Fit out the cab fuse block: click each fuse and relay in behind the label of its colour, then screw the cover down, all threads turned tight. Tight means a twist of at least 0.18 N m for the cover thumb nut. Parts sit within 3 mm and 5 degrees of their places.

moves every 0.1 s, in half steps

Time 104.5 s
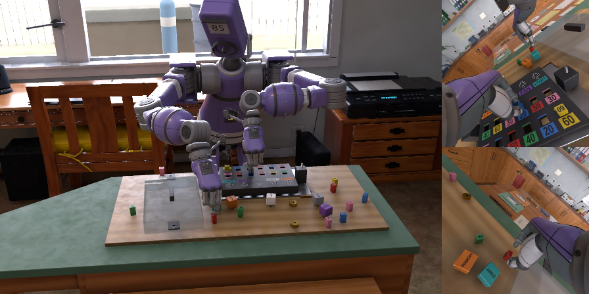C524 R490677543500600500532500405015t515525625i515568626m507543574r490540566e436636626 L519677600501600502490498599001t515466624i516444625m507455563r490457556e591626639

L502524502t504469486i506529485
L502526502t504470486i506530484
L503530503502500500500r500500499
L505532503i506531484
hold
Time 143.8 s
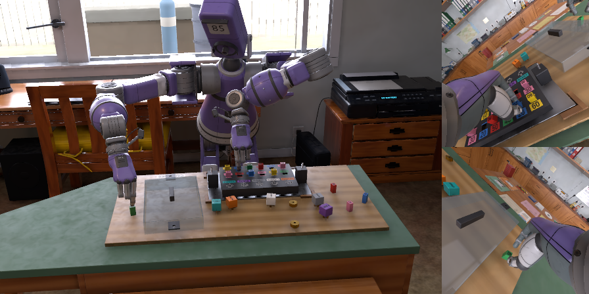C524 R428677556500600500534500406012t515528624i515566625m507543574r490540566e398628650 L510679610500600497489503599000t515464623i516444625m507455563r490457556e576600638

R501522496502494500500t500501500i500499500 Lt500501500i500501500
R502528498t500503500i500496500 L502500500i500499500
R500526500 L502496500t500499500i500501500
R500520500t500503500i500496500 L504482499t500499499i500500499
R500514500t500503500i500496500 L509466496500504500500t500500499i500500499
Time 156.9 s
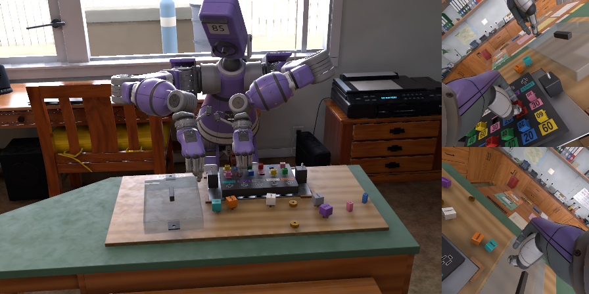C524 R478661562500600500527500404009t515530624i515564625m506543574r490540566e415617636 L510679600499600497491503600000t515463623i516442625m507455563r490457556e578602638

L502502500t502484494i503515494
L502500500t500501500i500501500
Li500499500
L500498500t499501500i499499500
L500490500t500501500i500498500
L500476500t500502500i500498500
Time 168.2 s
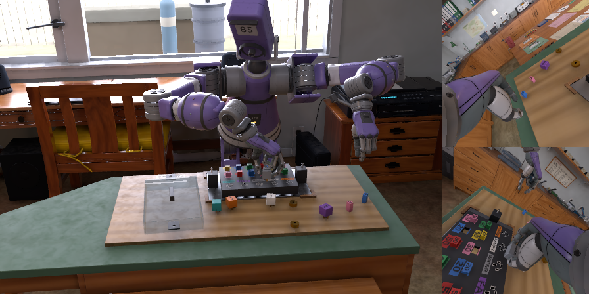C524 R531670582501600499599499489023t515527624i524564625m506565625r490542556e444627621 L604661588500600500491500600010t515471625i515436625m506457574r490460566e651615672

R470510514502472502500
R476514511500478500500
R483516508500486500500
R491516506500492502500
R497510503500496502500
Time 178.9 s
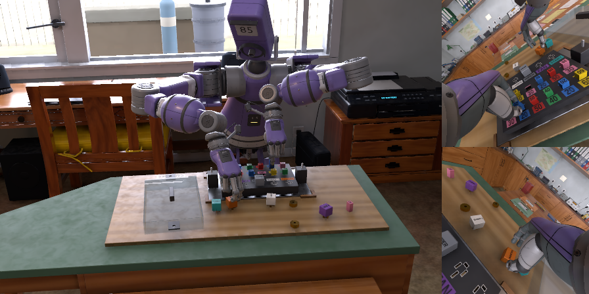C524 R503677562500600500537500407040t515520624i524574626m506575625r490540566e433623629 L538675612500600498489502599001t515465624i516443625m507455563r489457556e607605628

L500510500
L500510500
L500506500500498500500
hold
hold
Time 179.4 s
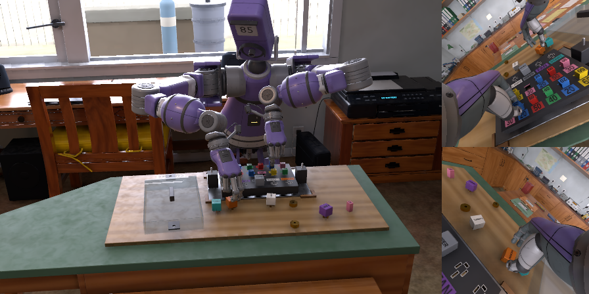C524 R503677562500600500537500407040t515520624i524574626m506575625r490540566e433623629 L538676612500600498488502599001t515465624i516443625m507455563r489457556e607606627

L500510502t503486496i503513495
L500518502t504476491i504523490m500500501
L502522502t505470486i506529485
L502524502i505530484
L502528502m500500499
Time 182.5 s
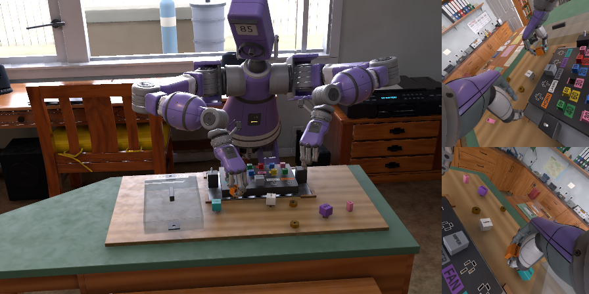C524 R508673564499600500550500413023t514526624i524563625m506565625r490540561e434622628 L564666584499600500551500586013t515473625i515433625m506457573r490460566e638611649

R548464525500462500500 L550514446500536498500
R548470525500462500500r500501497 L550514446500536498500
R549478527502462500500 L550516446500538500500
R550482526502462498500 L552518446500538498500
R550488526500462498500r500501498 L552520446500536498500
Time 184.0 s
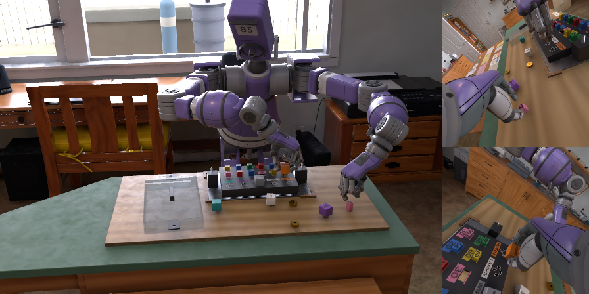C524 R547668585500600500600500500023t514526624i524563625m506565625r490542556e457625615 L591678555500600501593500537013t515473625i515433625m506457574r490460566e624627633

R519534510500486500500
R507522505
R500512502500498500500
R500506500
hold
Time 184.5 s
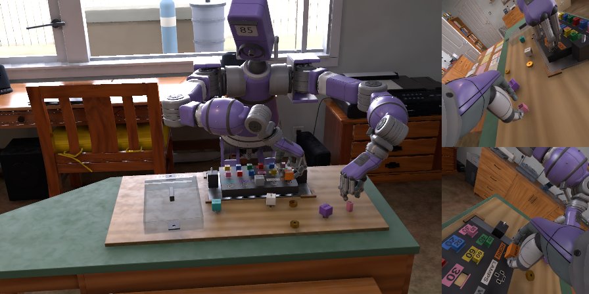C524 R550674587500600500600500507023t514526624i524563625m506565625r490542556e460629614 L591678555500600501593499537013t515473625i515433625m506457574r490460566e624628633

hold
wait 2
Ri499489497m500493498r500501500
hold
hold
R502502500502508500500
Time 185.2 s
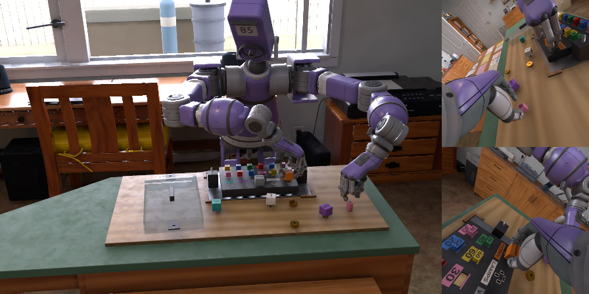C524 R550674586500600500600500507023t514526624i524563626m506565626r490543556e460629614 L591678555500600501593499537013t515473625i515433625m506457574r490460566e624628633

R504502499504514501500
R504504499502512502500
R502508500
R500510500
R500510500
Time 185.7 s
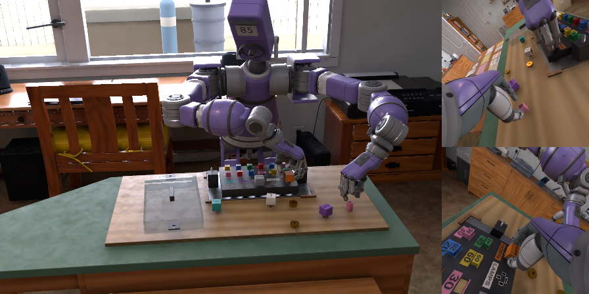C524 R550676586499600502600501500023t514526624i524563626m506565626r490543556e460629614 L591678555500600501593499537013t515473625i515433625m506457574r490460566e624628633

hold
hold
hold
R498512500t503527491i497484494m500488495
R498520500t504536485i496479491m499484492
R500526502t505537485i496478491
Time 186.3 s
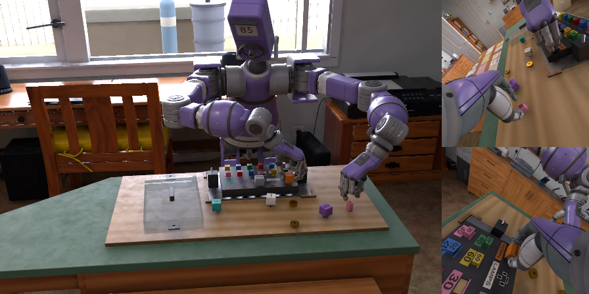C524 R550677586500600502600500500022t513527624i524562625m506564625r490543556e460630615 L591678556500600500593499537013t515473625i515433625m506457574r490460566e624628633

R498530500m499484493
R498534500
R498536500t506538484i497481493m499483493
L500502498
R498526500
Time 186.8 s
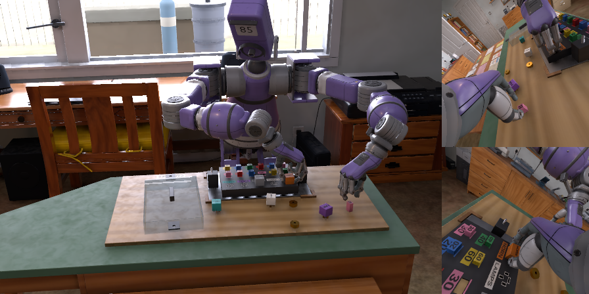C524 R550678587500600501600500500022t513526624i523562625m505564624r490543556e460631615 L591678556500600500593499537013t515473625i515433625m506457574r490460566e624628633

R500516498e502502500
R500504498e500494500
R500502498e500496500
Re500498500
hold
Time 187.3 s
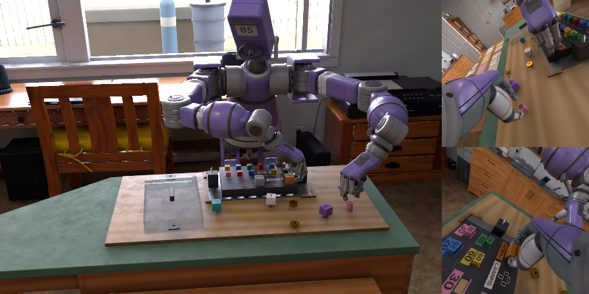C524 R550678587499600502600501500022t513526624i523562625m505564625r490543556e460630614 L591678556500600501593499537013t515473625i515433625m506457574r490460566e624627633

hold
Rt505529490i498485495m500487495 L500510498500502500500
R500502498t501510498i499495499m500495499 L497520497t500496500i500503500
Rt500499500i500501500m500501500 L498524498t500494500i500505500
R498498498m499500500 L500524500i500505500
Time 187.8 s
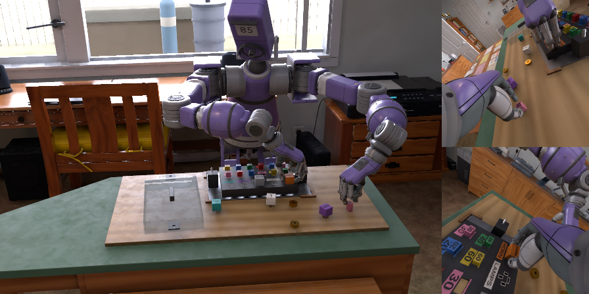C524 R550678587499600502600501500025t513524625i523564626m506565625r490543556e460630615 L591682555500600501593499536007t515469625i515437626m506457574r490460566e623629633

R496484499500500500500m500501500 L500518500t500495500i500505500
R489464494t500499500i500501500 L500514498t500495500i500505500
R466446483t500496500i500504500m500504499 Lt500495500i501505500
R438440470500498500500t501495500i500508499m500506499r500498504 Lt500498500i500503500
R416456459t502497500i500506499r500497506 Lt500495498i501505498
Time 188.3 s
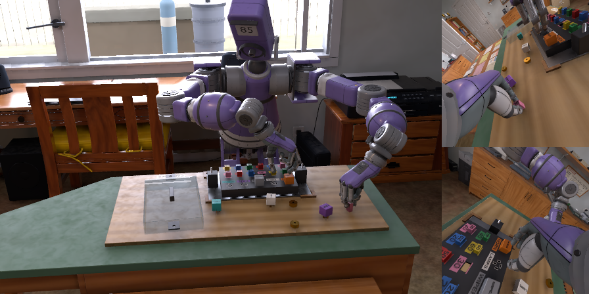C524 R541666582500600502600500501036t513521624i524571625m505572625r490542558e456626616 L591684555500600500593499536001t515465625i516441626m506457574r490460566e623631633

R404478453m501502500r500497507e455494518 L498498500t501491496i502509496m500500497r500500497
R400496452500498500500r500499506e455500520 L491488506500496500500t501488496i502511496
R400506452t501501500e461508518 L481476514500488500500m500500497r500500497
R402518453498498500500e467514517 L463466528500478500500m500500497r500500497
R402524451r500500501e478516511 L447460540500468500500m500500497
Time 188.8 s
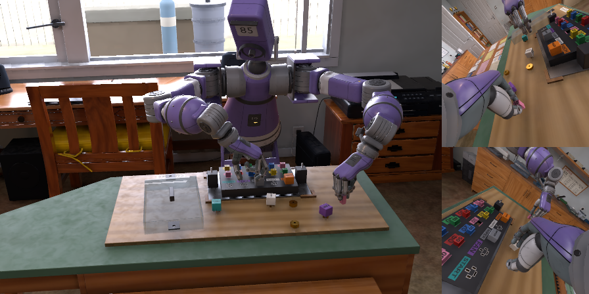C524 R514667569500600501600500502037t515521624i524573625m506573625r490540565e445628621 L585678559501600500588499547000t515464624i516442625m506456570r490460561e628627637

R406530452e486518509 L438462546500464500500m500500497r500500497
R409534456500498500500e491516506 L437466548500462502500
R423536463e497512503 L435470549500462502500m500500497r500499497
R443530471498500500500 L437474548500462502500
R463524481 L435474549500462502500e496448509
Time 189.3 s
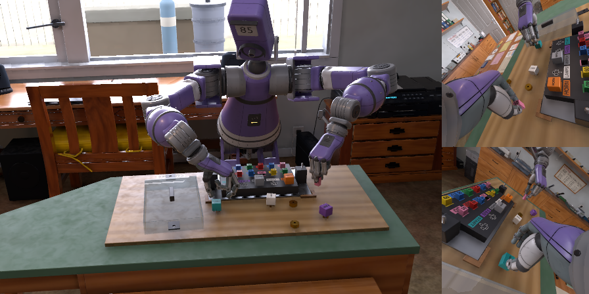C524 R493676559501600500600499503037t515521624i524573625m506573625r490540566e443632622 L568670572500600500566500575000t515464624i516442625m506456566r490459558e634616644

R479518490 L435478549502462502500t502489496m500500497r500499498
R491510496 L435480549502462502500
L437482548500460500500
L436484546500460500500m500499499r500499500
L436488546500462502500
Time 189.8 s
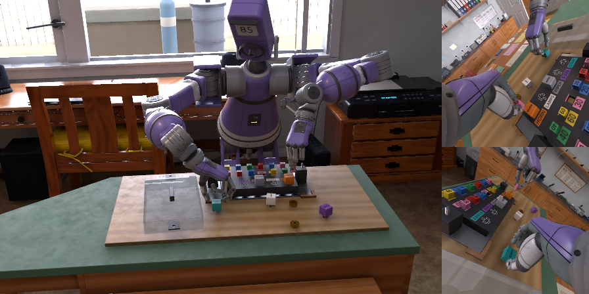C524 R492678558500600500600500503037t515521624i524573625m506573625r490540566e443633622 L550665585500600500536500593000t515464624i516442625m506456563r490458556e628604642

L434494547500462502500e440466468
L435500549502462500500e427464464
L436510546502462500500e420472462
L442518543500464500500e418484462
L453532537500470500500e425500465
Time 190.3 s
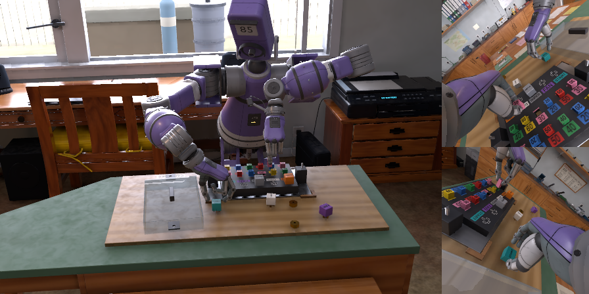C524 R492678558500600500600500503037t515521624i524573625m506573625r490540566e443632622 L534667598501600500502500600000t515464624i516442625m506455563r490457556e609597632

L463542528500478500500e437510470
L481536514500488500500e461510482
L491526506
L498514500502498502500
L500506500
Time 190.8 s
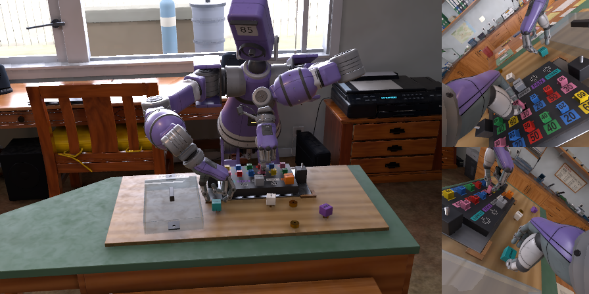C524 R492678558500600500600500503037t515521624i524573625m506573625r490540566e443633622 L530674601500600501494499600000t515464624i516442625m506455563r490457556e599599627

L500502500
hold
hold
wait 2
L500502502492498500500
L500504502487496499500
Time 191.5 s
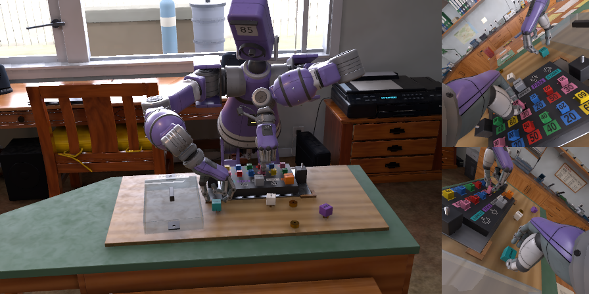C524 R492678558500600500600500503037t515521624i524573625m506573625r490540566e443633622 L530675601500600497493503600000t515464624i516442625m506455563r490457556e599599627

L498506502492498500500
L498510500
L500512500
L500510500
Lt502490497i502511496
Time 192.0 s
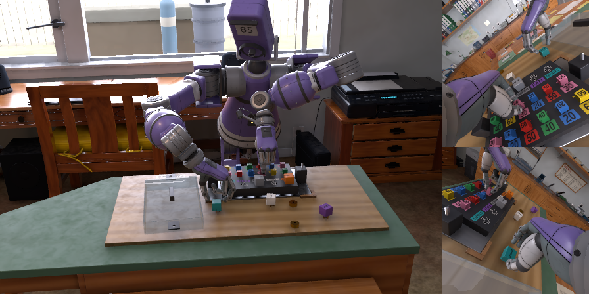C524 R492678558500600500600500503037t515521624i524573625m506573625r490540566e443633622 L530677601500600495492505600000t515463624i516442625m506455563r490457556e597601626

hold
hold
L500510500t502482493i502519492m500500501
L502518502t504472488i505528486
L502522502t504470486i506529485
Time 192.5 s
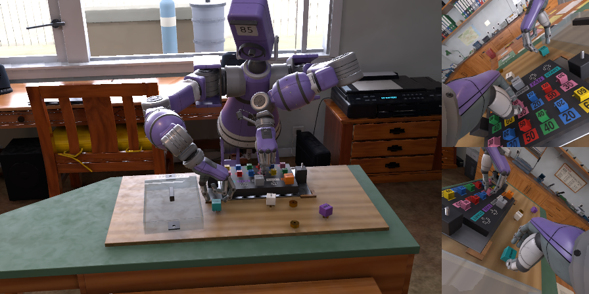C524 R492678558500600500600500503037t515521624i524573625m506573625r490540566e443633622 L530678601500600494492506600000t516463624i516442625m507455564r490457556e597602626

L502524502i506529485
L500526502m500500499
L502524502t503471486
L502526500
R499502496 L502524500
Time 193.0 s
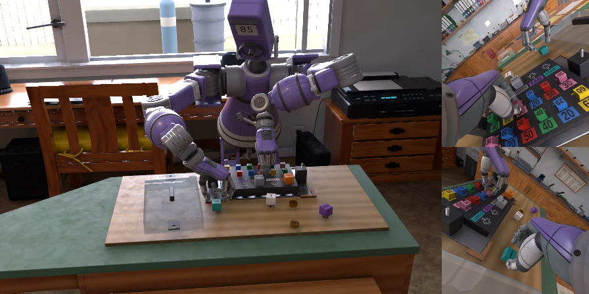C524 R492678558500600500600500503037t515521624i524573625m506573625r490540566e443633622 L529679601500600494492506600000t515462623i516442625m507455563r490457556e597603625

L502514500e492498500
L502504498502500498500e494494501
L502502500
hold
hold
R502510500500498500500 L502502500t502478491i504523490
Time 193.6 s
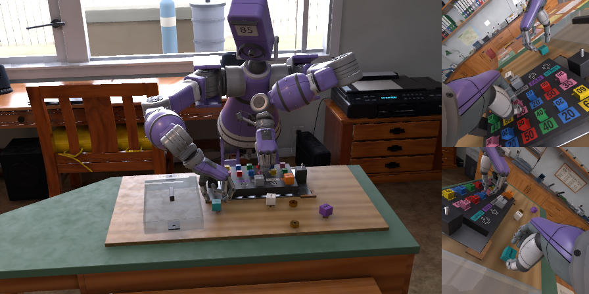C524 R492678558500600500600500503037t515521624i524573625m506573625r490540566e443633622 L530679601500600494492506600000t515462623i516442625m507455563r490457556e597602625

R502518500t500503500i500498500m500497500 Lt500492497i501508497
R502524500500498502500t500505500i500496500m500495500 Lt500501500i499500500
R500522500t500505500m500495500 L500498498i499499500
R500518500t500504500i500496500m500495500 L503486497t500501500i500498500
R500512500t500504500i500496500m500495500 L510470492500498500500t500501500i500498500
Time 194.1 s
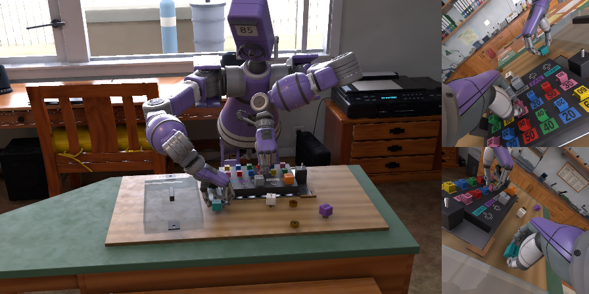C524 R492683558500600500600500504027t515526624i524569625m506567625r490540566e444635621 L530678601501600495492505600003t516465624i516440625m507455563r490457556e597601626

Rt500499500i500496500m500499500 L528452478500496500500t500502500i500497500
Rt500501499i500501500m500499499 L547442461502494500500t500502499i500498500
Rt500508498i500499500m500497499r500500499 L561450450502492502500t499503500i499499500m500501504r500501504e556478533
Rt501516496i499496499m500494498r500500497 L570458442502490502500i499499500r500501505
Rt501518495i499492498m500492497 L575466437502490500500t500502501m500502505r500501505
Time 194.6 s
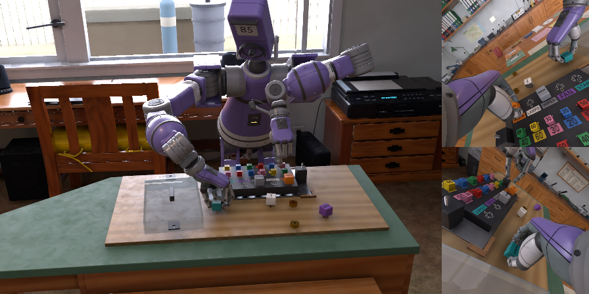C524 R492683558500600500600500505025t515527624i524568625m506566625r490540565e444635622 L541666592500600496487504599007t515468624i515437625m507456565r490458558e610596633

Rt501516496r500500497 L577474437502490500500m500500506r500501505
R502494502500506500500i499492498m499491497r500500497 L577480437502490500500r500501505
R503486503500512500500 L580484436502488500500m500500504e535508519
R501482506500522500500r500500497 L580488436502488500500m500500502e528508517
R502484508500532500500r500501497 L579490436500490500500m500500502e523512512
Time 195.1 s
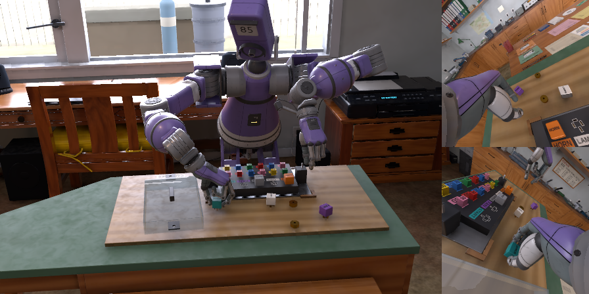C524 R492682558499600500600501498023t515528624i523567625m506566625r490540561e440634623 L562660575500600499477501597008t515470624i515436625m507457572r490459566e621598639

R504486509500536500500 L575496439500490500500e518514506
R504484509500536498500 L570500442502490500500m499499502e511514502
R504488511500538498500r500501498 L561504450502492500500e508514500
R504490511500536500500 L547506461500494500500e503512497
R504488509500536500500 L530508475498496500500
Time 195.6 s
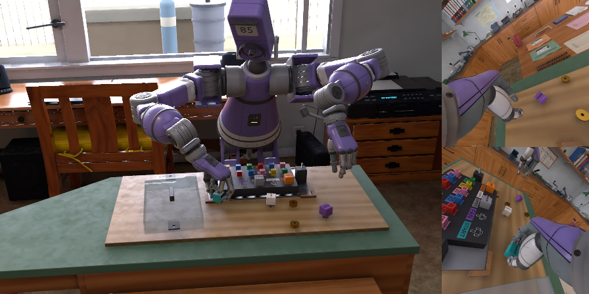C524 R493678561500600500592500462023t515528624i523567625m506566625r490542557e431631630 L582660558500600500468500595009t515470624i515436625m506456574r490459566e624602639

R504490509500538500500r500501499 L517512486
R504492511500538500500 L507508494500498500500
R502492512500536500500e481480518
R504492511500536498500
R504492509500538500500
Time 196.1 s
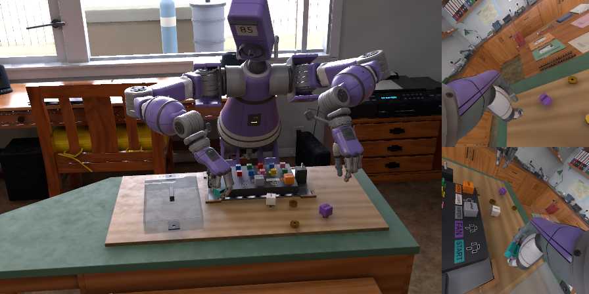C524 R494675564500600500574500432023t515528624i523567625m506566625r490543556e426627635 L584661557500600500467500594009t515470624i515436625m506456574r490459566e624603639

R504492511500538500500 L500500500
R504492511500538500500
R504494509500538500500
R504492509500538500500
R504494511500536500500
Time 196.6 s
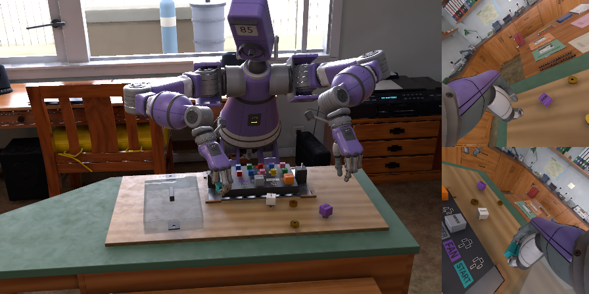C524 R495673567500600500545500411023t515528624i523567625m506566625r490543556e425625636 L584661557500600500467500594009t515470624i515436625m506456574r490459566e624603639

R504494511500538500500
R504494509500538500500e512486489
R504494509500538500500
R506494511500538500500
R506494511500536500500
